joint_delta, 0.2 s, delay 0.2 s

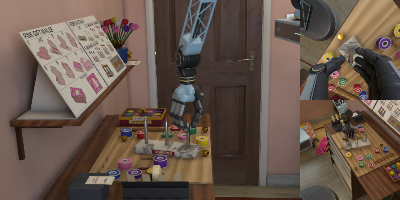R joints -35 66 -33 117 -92 -30 87, 587 60 143, 0 0 -100, 90 43 0, 27, tips 0 -26 176, 30 23 178, 0 24 178, -30 23 178. Torso joints 859. Camera 799 1703 680, -3 -97 -25, -100 5 -4

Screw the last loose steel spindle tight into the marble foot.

R537482542498470540120501t500500500i500499500m500500500r500500499 T501
